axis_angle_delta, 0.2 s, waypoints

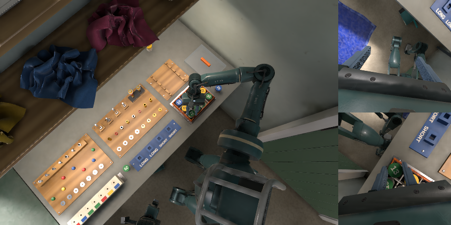R 282 -325 79, -20 50 -84, 93 38 0, 35. L 288 198 230, 0 -1 -100, 0 -100 1, 110. Base. Camera 292 -33 1239, 9 -21 -97, -93 -38 0

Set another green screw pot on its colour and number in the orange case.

right position: 0.0 0.0 -1.8; rotation: -0.64 -0.73 -0.25 0.2; gripper: 2.9
left position: 0.0 0.0 0.0
